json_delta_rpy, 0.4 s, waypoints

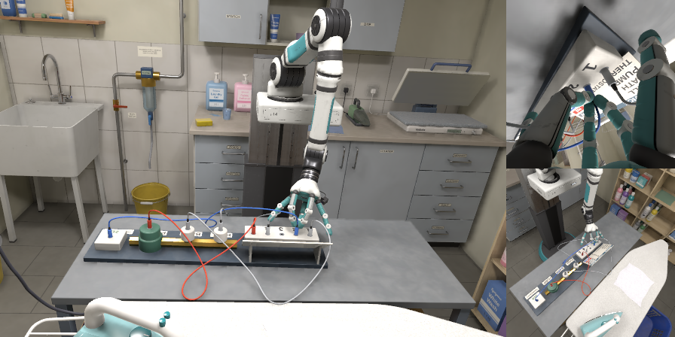R 529 20 79, 65 -25 -72, 67 -26 70, 5, tips 0 -6 144, 98 -32 141, 9 8 146, -9 9 146, -98 -32 140. Base. Camera 1527 -186 706, -91 5 -40, 3 100 6

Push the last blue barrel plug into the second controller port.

{"arm": {"position": {"x": -0.9, "y": -0.1, "z": -5.7}, "rotation": {"roll": 0.1, "pitch": 0.3, "yaw": 0.0}, "grip": 0.00, "thumb": {"thumb_x": 0.0, "thumb_y": 0.1, "thumb_z": 0.0}, "index": {"index_x": 0.5, "index_y": 0.4, "index_z": -0.1}, "middle": {"middle_x": -4.1, "middle_y": -2.5, "middle_z": -2.3}, "ring": {"ring_x": 4.8, "ring_y": -2.3, "ring_z": -2.3}, "little": {"little_x": 0.3, "little_y": 0.2, "little_z": 0.2}}, "base": {"forward": -0.1, "left": -0.1, "turn_left": 0.0}}
